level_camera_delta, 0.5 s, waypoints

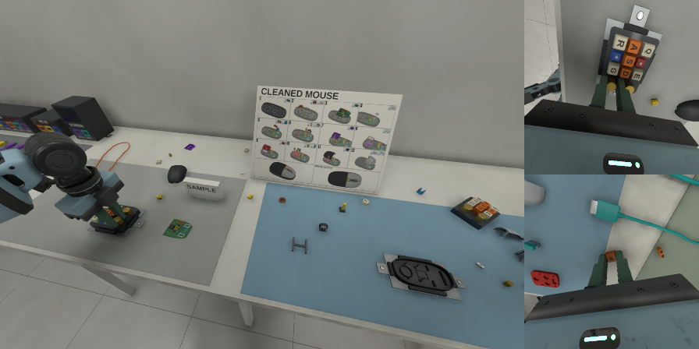R 759 446 112, -1 100 1, 95 0 31, 17. L -383 418 278, 0 100 -1, 18 1 98, 17. Base. Head 0 43. Camera 458, 0 68 73, 100 0 0

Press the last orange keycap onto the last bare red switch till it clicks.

R508492483500500500498 L500500500502500500493 B500500500 E502496
